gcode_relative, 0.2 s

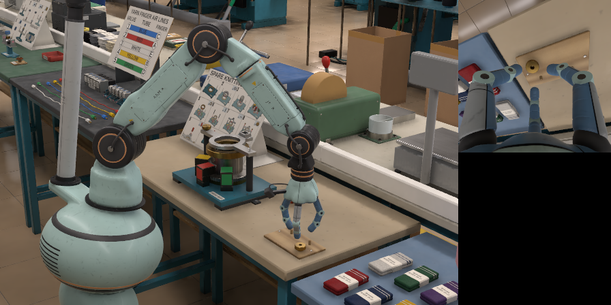R 297 -373 72, 0 1 -100, 80 60 1, 48, tips 0 -32 146, 28 16 147, -27 16 146. Base. Camera -891 -1615 937, 57 74 -35, 79 -61 0

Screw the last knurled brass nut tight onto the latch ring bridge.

G91 G1 X-0.1 Y-4.2 Z-9.6 A-0.1 B-0.1 C0.6 S47.7
